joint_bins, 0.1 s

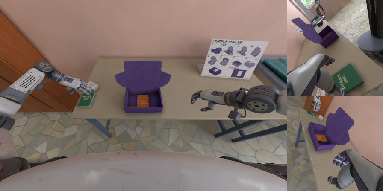R joints 1 112 -28 137 82 -14 6, 377 -290 956, 6 6 -100, 76 64 9, 43, tips 15 18 124, 21 76 125, 4 76 126, -12 77 121, -27 78 109. L joints 50 60 -50 65 108 -88 -94, 520 435 872, 0 0 -100, 2 100 0, 96, tips 15 12 123, 21 -106 124, 4 -106 125, -12 -107 122, -27 -103 103. Torso joints 701. Base. Head 0 54. Camera 123 0 1402, 58 0 -81, 0 -100 0

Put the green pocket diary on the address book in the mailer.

128 128 128 128 128 128 128 114 128 128 128 128 128 128 128 128 128 128 128 128 128 128 128 125 125 128 124 127 130 124 255 128 128 128 128 128 128 128 128 128 128 128 128 128 128 128 128 128 128 128 128 128
